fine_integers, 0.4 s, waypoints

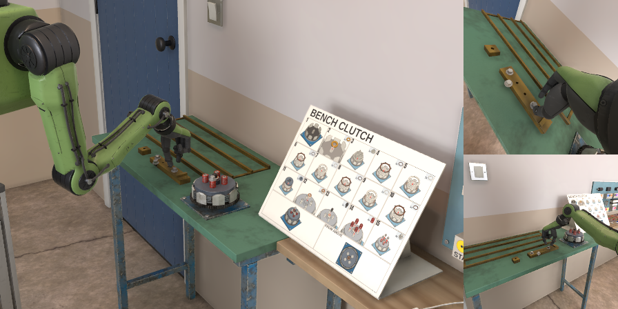R 501 -108 50, 0 0 -100, 99 16 0, 11, tips 15 29 124, 15 66 125, 6 43 74, -10 40 66. Base. Camera -763 -1397 844, 70 59 -40, 65 -76 1
50102,-10782,4954,-20363,-23907,-20,1091,1520,2852,12397,1498,6575,12513,609,4309,7429,-996,4050,6560,0,0,0

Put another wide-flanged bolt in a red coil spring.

50132,-10829,3038,-20472,-23808,-16,1068,1497,2815,12400,1492,6604,12477,583,4362,7387,-994,4049,6506,2,0,4
